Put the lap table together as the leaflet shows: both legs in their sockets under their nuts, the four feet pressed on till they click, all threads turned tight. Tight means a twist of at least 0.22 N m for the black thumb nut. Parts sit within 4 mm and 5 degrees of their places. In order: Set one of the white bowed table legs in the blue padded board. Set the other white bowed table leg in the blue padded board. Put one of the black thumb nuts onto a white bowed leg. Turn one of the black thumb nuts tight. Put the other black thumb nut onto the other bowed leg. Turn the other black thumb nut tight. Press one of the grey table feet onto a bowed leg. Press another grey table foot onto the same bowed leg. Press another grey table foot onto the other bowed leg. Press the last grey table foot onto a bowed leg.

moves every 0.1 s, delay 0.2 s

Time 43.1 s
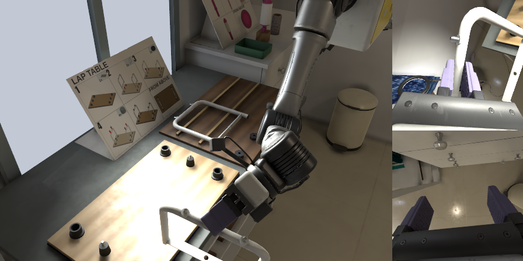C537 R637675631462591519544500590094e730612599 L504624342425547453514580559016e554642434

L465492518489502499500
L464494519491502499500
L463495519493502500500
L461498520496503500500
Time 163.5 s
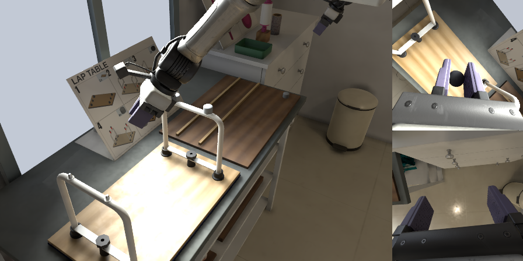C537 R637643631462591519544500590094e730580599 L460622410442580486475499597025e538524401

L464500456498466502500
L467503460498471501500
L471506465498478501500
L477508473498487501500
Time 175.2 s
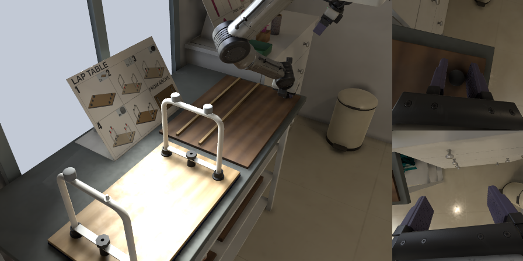C537 R637643631462591519544500590094e730580599 L596688564531576557588500452026e526606499

hold
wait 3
L500495500
L500489499
L499481498
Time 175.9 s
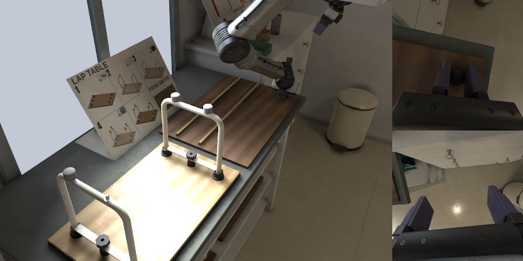C537 R637643631462591519544500590094e730580599 L596687564531576557588500452025e526606500

L497475495500498500500
L492475485499494500500
L486479473498491501500
L480484461498488501500
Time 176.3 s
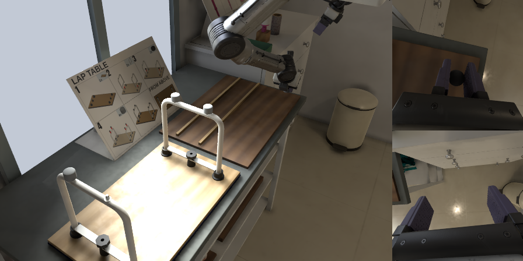C537 R637643631462591519544500590094e730580599 L594678561529577557590500456025e521602497

L476488455498485501500
L475489452498483501500
L475489451498483501500
L475490451497484501500
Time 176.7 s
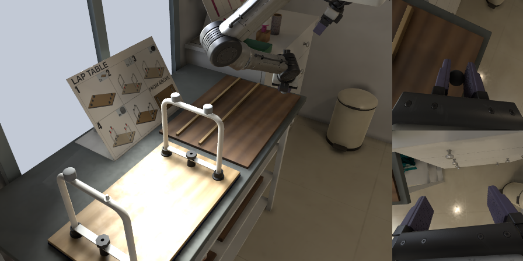C537 R637643631462591518544500590094e730580599 L585671543515579559597500475025e517600474

L475490451497484501500
L475489451497483501500
L475489450497483500500
L475490451497484500500
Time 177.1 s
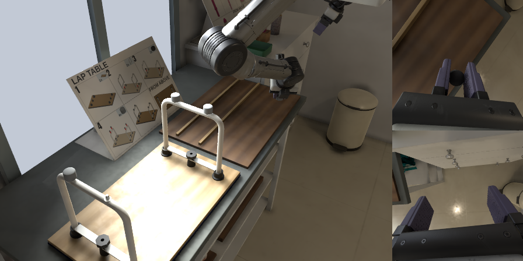C537 R637643631462591519544500590094e730580599 L575667521500582557600500500025e518592449

L475490451498484500500
L475489451499482500500
L475489451499479500500
L474490451500475501500e511468465
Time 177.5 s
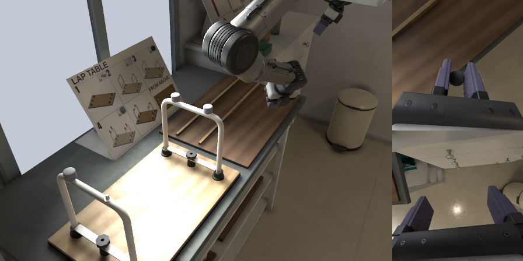C537 R637643631462591519544500590094e730580599 L565662500487584553597500525025e521579428

L474490451502471501500e510470471
L474490450503469502500
L474490449502469502500
L474490449502469502500
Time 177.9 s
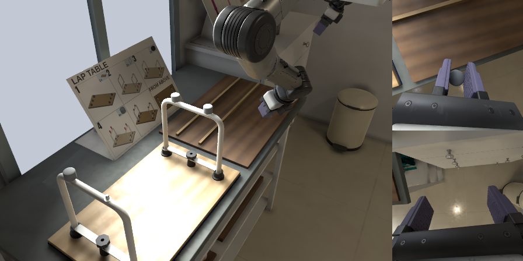C537 R637643631462591519544500590094e730580599 L555657478465582545579500562025e526565414

L474490449502469503500
L474490448501469503500
L475490448501469503500
L475489448501468504500
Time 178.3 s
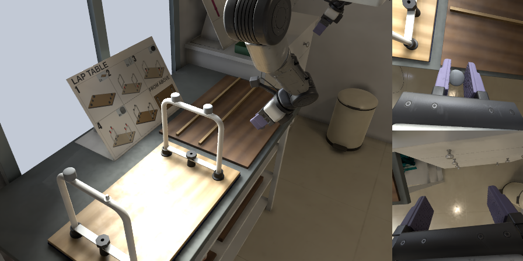C537 R637643631462591519544500590094e730580599 L544653455446580526543500590025e530554408

L475489448500469504500
L472489451500471503500
L470488454500474502500
L465486460500478501500
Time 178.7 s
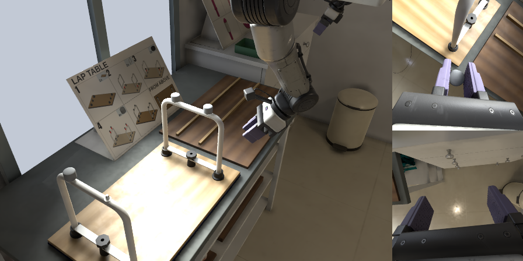C537 R637643631462591519544500590094e730580599 L534648433436577499499500600025e532543404

L461485465500481500500
L458484467500483500500e510468494
L457484468500484500500e512473494
L457484468500485500500
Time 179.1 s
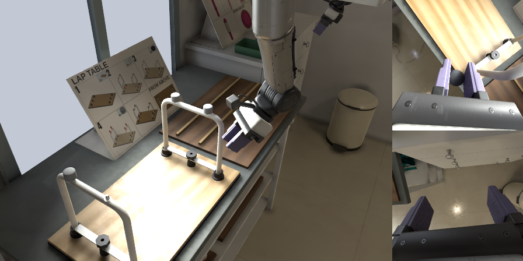C537 R637643631462591519544500590094e730580599 L518642416438576480469500595025e535529402

L458484469499485500500
L458484468499484500500
L458484469500484500500
L458484468500485500500
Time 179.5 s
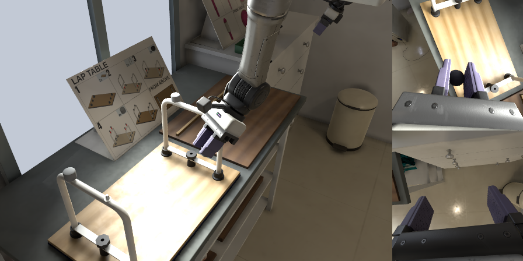C537 R637643631462591519544500590094e730580599 L500635401445576466448501586025e538521401

L458484468500485501500
L458484469500484501500
L459484469500484500500
L459484469500484500500
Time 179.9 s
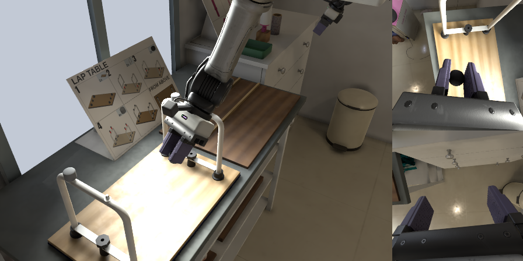C537 R637643631462591519544500590094e730580599 L482628387454576455430500571025e537519402

L460485469499485500500
L465490471499488500500
L471497472500491500500
L479503476500495500500
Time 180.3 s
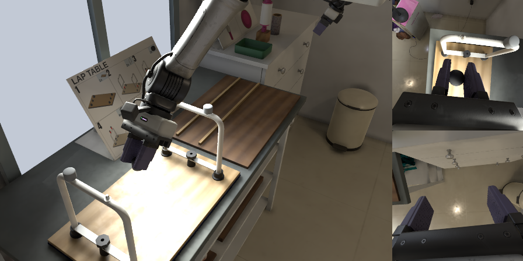C537 R637643631462591519544500590094e730580599 L466623373464576446416500555025e532523404

L486507481
L493506490499499500500
hold
hold
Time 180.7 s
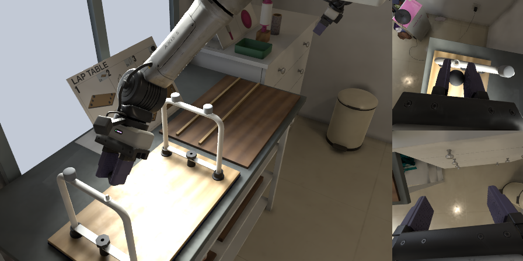C537 R637643631462591519544500590094e730580599 L459624365467576444414500551025e530531405

hold
L501500499
L499501498
L498502496
L497503496
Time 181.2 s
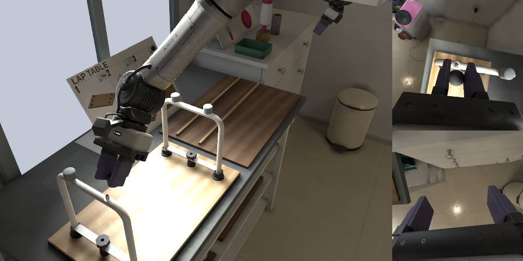C537 R637643631462591519544500590094e730580599 L459624365467576444414500550025e530531405

L497503496
L497502496
L498502496
L498502495
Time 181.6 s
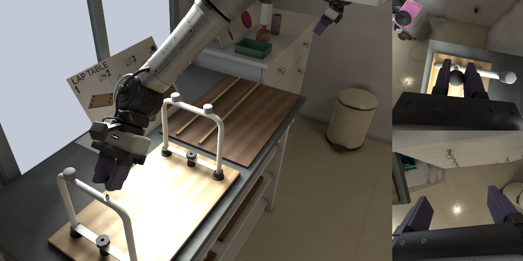C537 R637643631462591519544500590094e730580599 L458625363467576444414500550025e529534406

L497503495
L497502495
L498503497
L498503498
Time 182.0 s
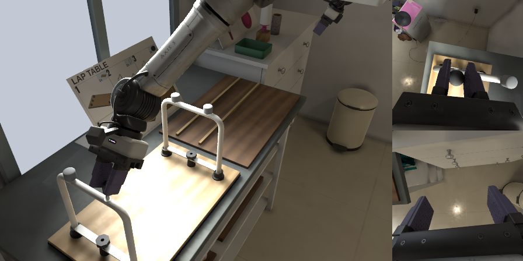C537 R637643631462591519544500590094e730580599 L457626361467576444414500550025e529536406

L499504499
L500505499
L500505500
L500506500
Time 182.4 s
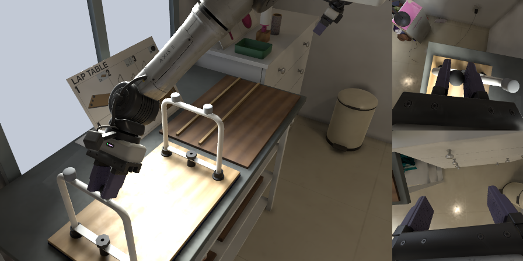C537 R637643631462591519544500590094e730580599 L456628360467576444414500550025e528538407

L501506500
L501506500
L500505500
L501507500
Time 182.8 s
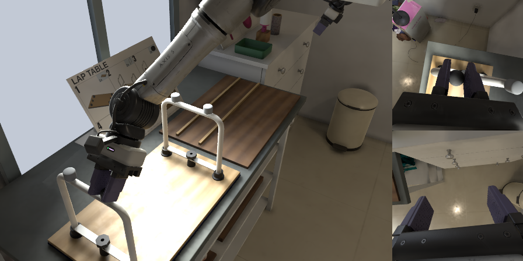C537 R637643631462591519544500590094e730580599 L456630360467576444414500550025e528540407

L501509500
L501511500
L501501501
hold
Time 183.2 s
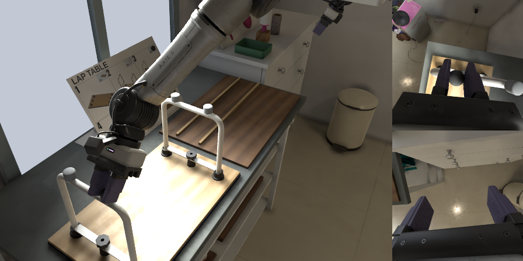C537 R637643631462591519544500590094e730580599 L456630360467576444414500550025e528540407

L501500500
hold
hold
hold
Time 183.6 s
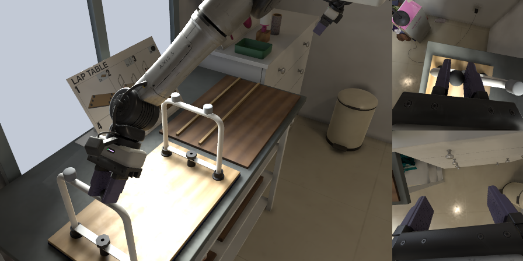C537 R637643631462591519544500590094e730580599 L456631360467576444414500550025e528540407

L501498500
L501497500
L501496500
L500496500
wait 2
L499497500500500500523
L499498500
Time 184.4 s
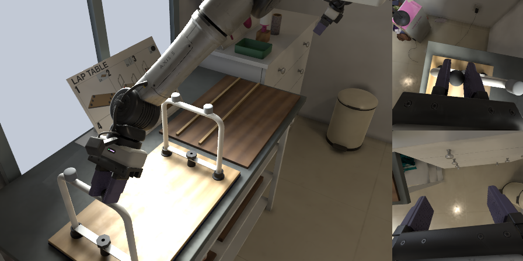C537 R637643631462591519544500590094e730580599 L456631360467576444414500550025e528540407

hold
hold
hold
hold
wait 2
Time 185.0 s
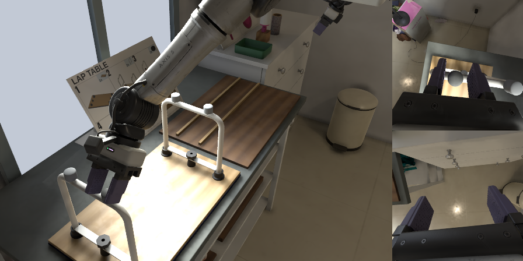C537 R637643631462591519544500590094e730580599 L456630360467576444414500550047e528540407

hold
L502496502500500500540
L504491505500500500540
L506482508500500500540
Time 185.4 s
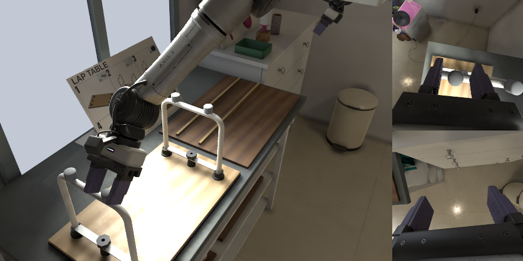C537 R637643631462591519544500590094e730580599 L456630360467576444414500550048e528539407

L508475512500500500540
L514469516500500500534
L521468520
L529468523
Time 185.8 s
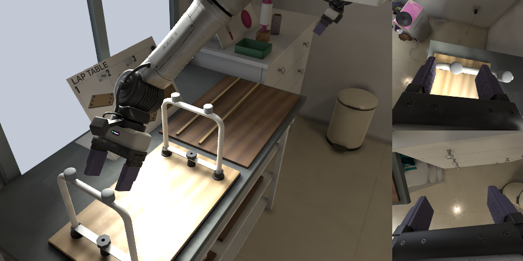C537 R637643631462591519544500590094e730580599 L460619366467576443414500550078e531526405

L533468525
L531471523
L526476518
L515487510
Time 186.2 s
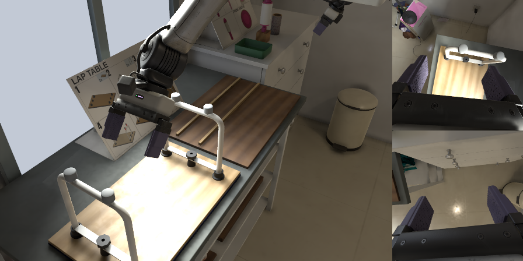C537 R637643631462591519544500590094e730580599 L473606376467575443414500550094e538507405

L505496504
hold
hold
hold
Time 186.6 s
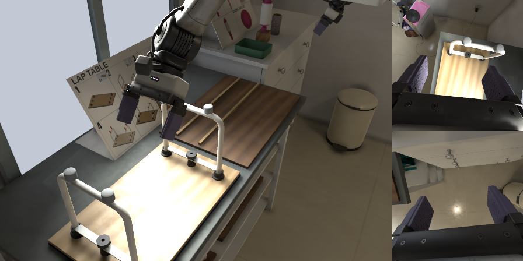C537 R637643631462591519544500590094e730580599 L476602379467576444414500550094e541502405

hold
hold
hold
hold
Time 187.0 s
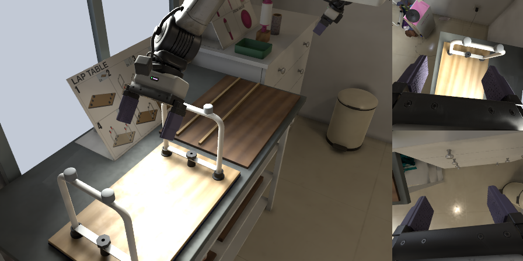C537 R637643631462591519544500590094e730580599 L476602379467576444414500550094e541502405

hold
hold
